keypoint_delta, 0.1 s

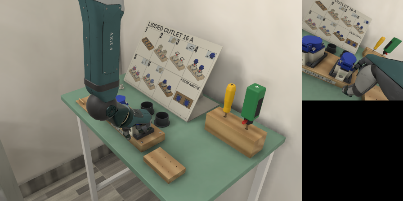R -41 554 671, -7 96 26, 87 -7 48, 30, tips 15 16 125, 16 78 125, 6 44 74. Base. Camera 608, 0 54 84, 100 -1 0

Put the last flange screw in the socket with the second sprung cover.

R501500501504500502496501498t500501500i500500500m500500500 B500500500
